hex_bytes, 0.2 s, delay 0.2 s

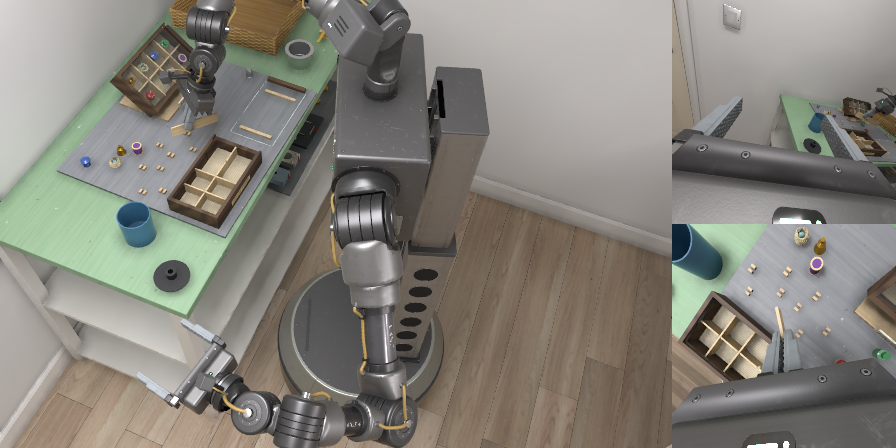R -328 1256 1157, -34 92 -19, -48 0 88, 3. L -258 1116 473, -83 7 55, 54 -7 84, 110. Base. Camera 1401, 4 83 56, 100 -4 0

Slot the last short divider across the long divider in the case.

78E7917D074F7EB9A3FFF800800800800800800000800800800
